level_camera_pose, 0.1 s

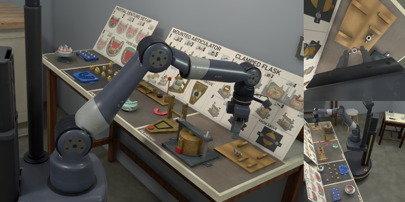R 361 622 1190, -1 100 0, -8 0 -100, 39. Base. Camera 690, 4 41 91, 99 -10 0
R590655548499600500492500400039 B500500500

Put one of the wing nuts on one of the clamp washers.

R586650544500600500489500401000
